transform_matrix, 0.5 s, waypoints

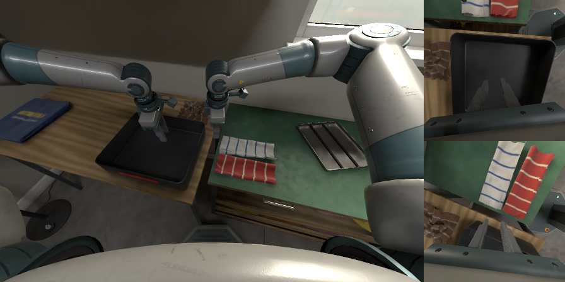R 538 -15 158, 10 0 -99, -99 -1 -10, 35. L 521 206 157, 10 0 -99, -99 -1 -10, 35. Base. Head 0 52. Camera 130 3 618, 61 0 -79, 0 -100 0
right matrix: 0.007 -0.995 0.104 0.538 -1.000 -0.007 0.001 -0.015 -0.001 -0.104 -0.995 0.158; gripper: 0.035
left matrix: 0.006 -0.995 0.104 0.521 -1.000 -0.006 -0.001 0.206 0.002 -0.104 -0.995 0.157; gripper: 0.035
base: 0.000 0.000 0.000
head: 0.001 0.908

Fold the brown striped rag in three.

right matrix: -0.149 -0.988 0.047 0.672 -0.989 0.149 -0.006 0.022 -0.001 -0.047 -0.999 0.150
left matrix: -0.152 -0.987 0.048 0.700 -0.988 0.152 -0.006 0.214 -0.001 -0.048 -0.999 0.151
base: 0.000 0.000 -0.001
head: 0.004 0.907
